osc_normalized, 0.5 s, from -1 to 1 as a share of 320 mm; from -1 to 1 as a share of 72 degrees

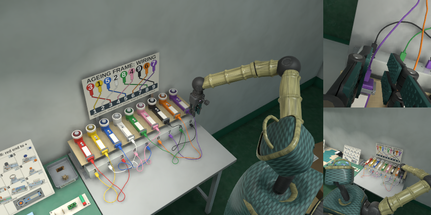R 730 -424 187, 4 -2 -100, 21 98 -1, 26. Camera -10 711 1464, 49 -54 -68, -73 -69 2

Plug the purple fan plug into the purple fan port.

[-0.217, 0.162, 0.179, 0.010, 0.021, 0.000, -0.13]
